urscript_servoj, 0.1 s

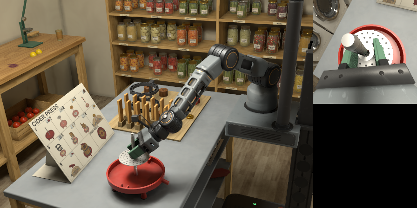R joints -63 55 74 -91 23 -70, 440 586 160, 68 46 -58, 56 -83 0, 35. Torso joints 591. Base. Camera -196 1665 971, 39 -81 -44, -91 -41 -5
servoj([-1.1025, 0.9640, 1.2968, -1.5967, 0.4076, -1.2271])
rq_move(159)
set_torso([0.591])
set_base([0.000, 0.000, 0.0000])

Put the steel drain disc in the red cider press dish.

servoj([-1.1097, 1.0552, 1.3011, -1.9466, 0.4704, -0.8666])
rq_move(172)
